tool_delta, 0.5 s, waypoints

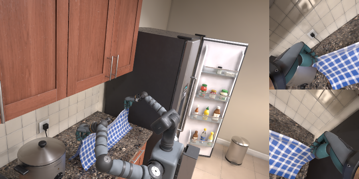R 28 780 1599, -22 97 11, -87 -25 43, 0, tips 16 37 123, 22 48 125, 5 46 124, -13 47 122, -28 49 109. L -230 779 1085, -23 97 11, 87 26 -43, 0, tips 15 -40 125, 22 -53 126, 2 -47 124, -13 -47 122, -28 -49 110. Camera 1886, 5 35 94, 99 -14 0

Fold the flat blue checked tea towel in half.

R500564453474500499500t505535481i497479489m500491494r500501500l500501500 L499441453526500500500t506460476i496527486m503510494r500500500l500500500
